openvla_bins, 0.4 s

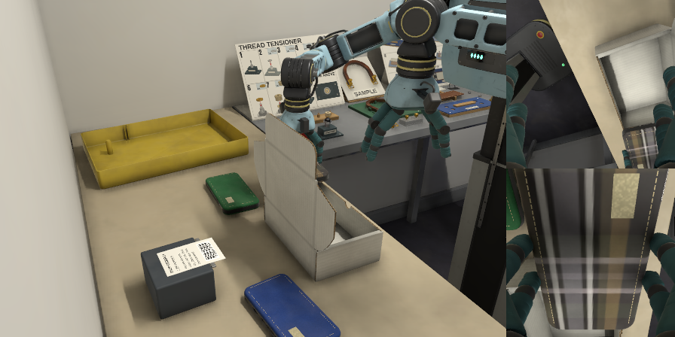R 108 -23 1118, 3 89 45, 94 -18 29, 91, tips 19 -53 132, 19 55 132, -19 54 132, -19 -53 132. L 270 -37 790, 3 89 45, -100 5 -2, 112, tips 19 66 131, 19 -66 131, -19 -66 131, -19 66 131. Base. Camera 607, -3 -89 -45

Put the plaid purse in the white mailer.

149 164 62 129 122 125 175 128 128 128 128 128 128 128 128 128 128 128 128 130 148 108 128 80 104 255 128 128 128 128 128 128 128 128 128 128 128 128 128 128 128
